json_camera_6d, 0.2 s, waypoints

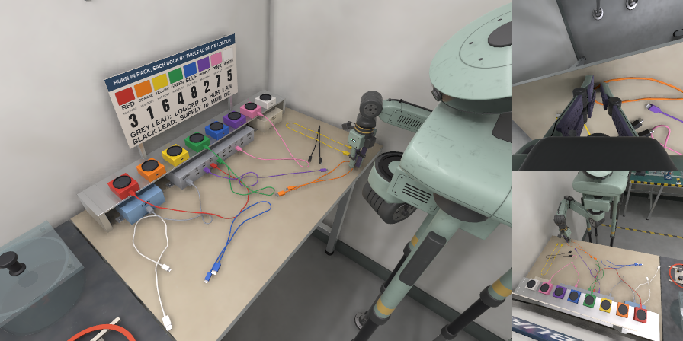R 372 -31 1090, 1 74 67, -82 39 -42, 12. Base. Camera 1582, -1 -74 -67
{"arm": {"position": [0.372, -0.031, 1.090], "rotation": [0.567, 0.549, -0.613, -0.823, 0.385, -0.416], "gripper": 0.012}, "base": [0.000, 0.000, 0.000]}

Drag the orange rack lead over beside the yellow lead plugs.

{"arm": {"position": [0.372, -0.042, 1.080], "rotation": [0.569, 0.547, -0.614, -0.823, 0.388, -0.416], "gripper": 0.013}, "base": [0.000, 0.000, 0.000]}
